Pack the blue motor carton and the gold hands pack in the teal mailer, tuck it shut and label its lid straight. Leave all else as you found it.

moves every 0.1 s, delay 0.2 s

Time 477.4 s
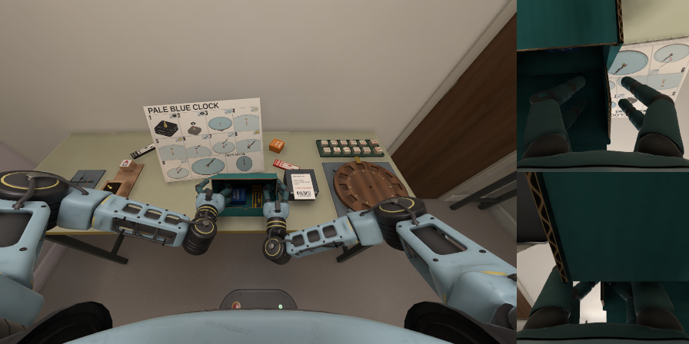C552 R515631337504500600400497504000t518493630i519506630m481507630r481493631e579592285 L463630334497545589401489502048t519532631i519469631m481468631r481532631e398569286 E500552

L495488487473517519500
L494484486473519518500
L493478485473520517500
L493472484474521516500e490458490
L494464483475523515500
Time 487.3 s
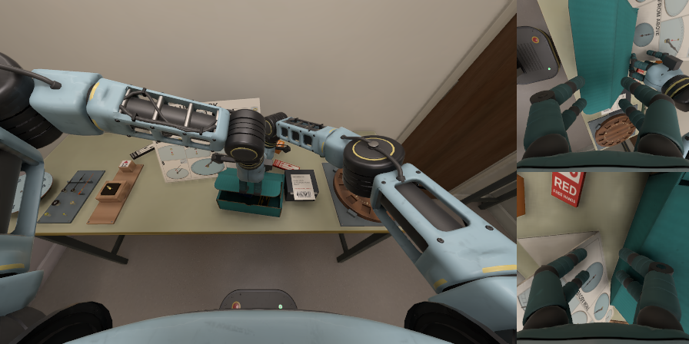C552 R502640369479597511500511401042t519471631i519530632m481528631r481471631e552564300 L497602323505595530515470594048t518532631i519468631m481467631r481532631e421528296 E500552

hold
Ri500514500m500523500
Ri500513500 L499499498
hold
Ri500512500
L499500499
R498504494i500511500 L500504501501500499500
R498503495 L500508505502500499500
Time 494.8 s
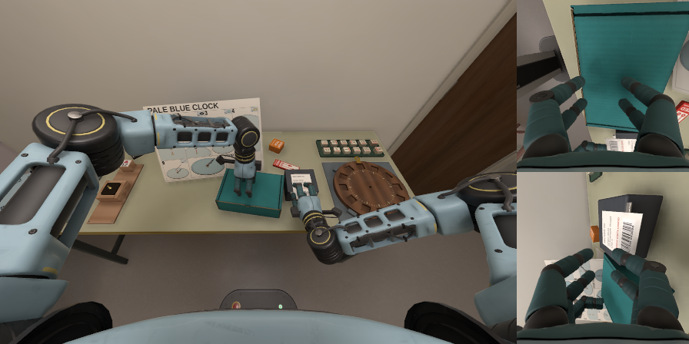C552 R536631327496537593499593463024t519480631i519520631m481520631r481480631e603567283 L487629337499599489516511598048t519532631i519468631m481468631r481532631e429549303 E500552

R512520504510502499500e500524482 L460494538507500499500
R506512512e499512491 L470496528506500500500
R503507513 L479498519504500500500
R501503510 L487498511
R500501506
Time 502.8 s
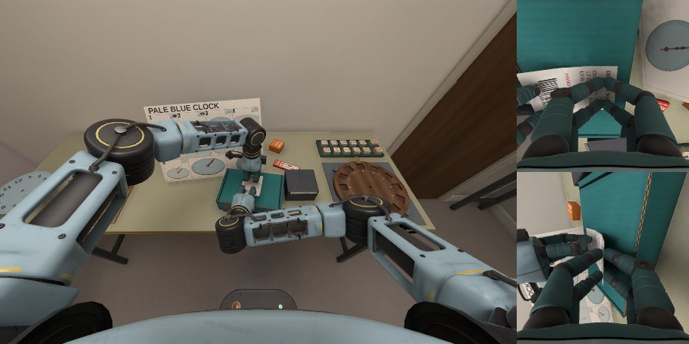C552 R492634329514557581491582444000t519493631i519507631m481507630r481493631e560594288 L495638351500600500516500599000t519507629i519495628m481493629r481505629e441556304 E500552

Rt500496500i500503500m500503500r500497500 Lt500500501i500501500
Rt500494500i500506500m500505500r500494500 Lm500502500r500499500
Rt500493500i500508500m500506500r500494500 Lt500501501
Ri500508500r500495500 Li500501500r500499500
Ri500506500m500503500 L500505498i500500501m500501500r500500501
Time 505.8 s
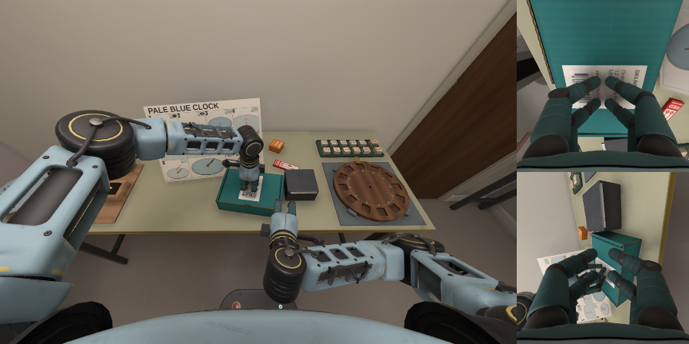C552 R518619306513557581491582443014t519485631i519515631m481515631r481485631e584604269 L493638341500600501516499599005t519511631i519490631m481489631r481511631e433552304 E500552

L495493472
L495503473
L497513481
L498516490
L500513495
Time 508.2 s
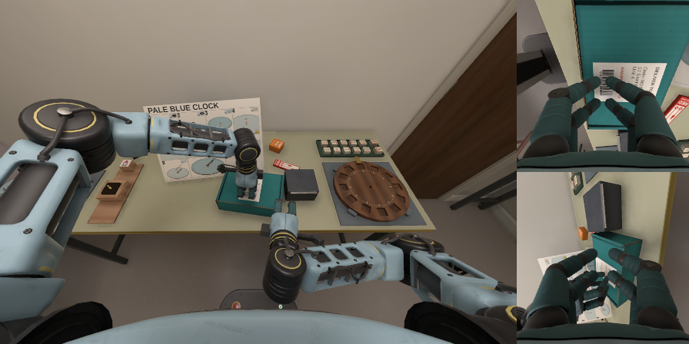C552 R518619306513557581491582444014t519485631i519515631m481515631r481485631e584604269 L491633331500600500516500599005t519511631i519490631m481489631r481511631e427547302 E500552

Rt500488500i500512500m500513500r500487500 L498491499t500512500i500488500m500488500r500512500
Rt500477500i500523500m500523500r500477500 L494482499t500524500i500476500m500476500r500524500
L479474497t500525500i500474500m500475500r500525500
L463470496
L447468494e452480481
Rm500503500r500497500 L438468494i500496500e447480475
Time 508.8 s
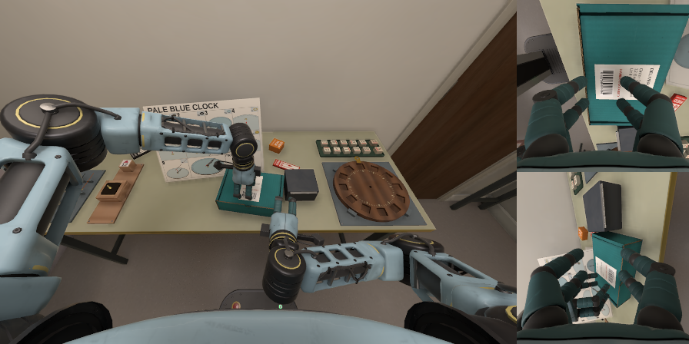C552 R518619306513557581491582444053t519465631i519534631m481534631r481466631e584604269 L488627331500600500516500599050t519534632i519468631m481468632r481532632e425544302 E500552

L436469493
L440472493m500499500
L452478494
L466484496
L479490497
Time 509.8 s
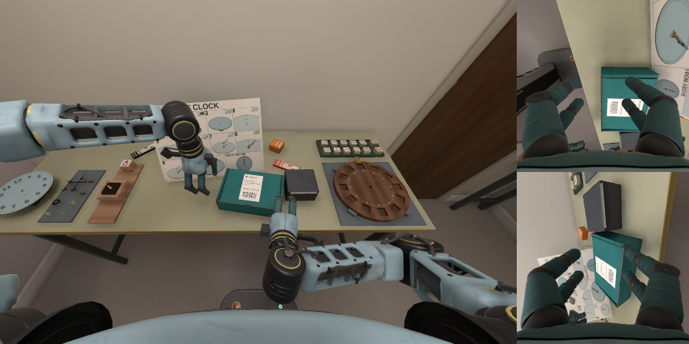C552 R518619306513557581491582444059t519462631i519538631m481538631r481462631e584604269 L458613328500600500516500599060t519538631i519462631m481463631r481537631e397537287 E500552

hold
hold
hold
hold
L501499499
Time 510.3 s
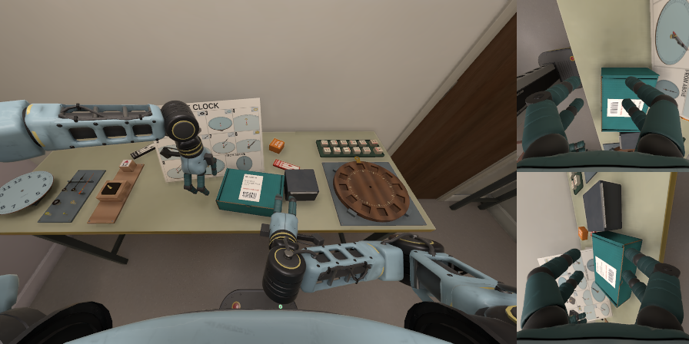C552 R518619306513557581491582444059t519462631i519538631m481538631r481462631e584604269 L458613328500600500516500599060t519538631i519462631m481463631r481537631e397537287 E500552

hold
hold
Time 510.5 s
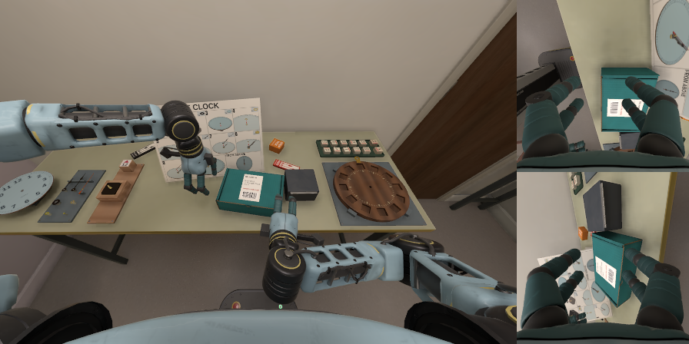C552 R518619306513557581491582444059t519462631i519538631m481538631r481462631e584604269 L458613329500600500516500599060t519538631i519462631m481463631r481537631e397537287 E500552

hold
hold
L501500499
done
